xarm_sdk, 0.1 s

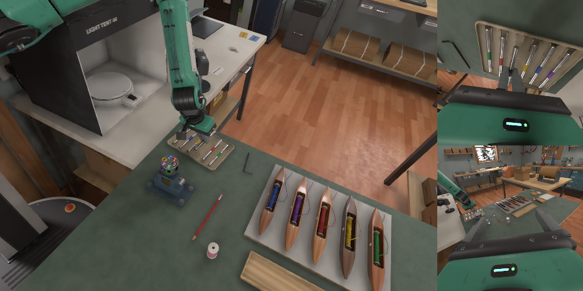R 519 -88 371, 49 85 -17, 87 -48 12, 110. L 441 559 49, 18 30 -94, -98 0 -19, 9. Camera 766 24 697, -30 61 -73, 83 55 12
right.set_servo_cartesian([518.6, -87.5, 371.1, 145.0, -77.7, 95.5])
right.set_gripper_position(850)
left.set_servo_cartesian([441.1, 559.0, 48.7, -168.4, 17.0, -86.8])
left.set_gripper_position(70)

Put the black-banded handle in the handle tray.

right.set_servo_cartesian([518.5, -86.9, 371.2, 144.7, -77.7, 95.8])
left.set_servo_cartesian([441.5, 559.1, 46.4, -169.2, 17.0, -87.0])
left.set_gripper_position(0)
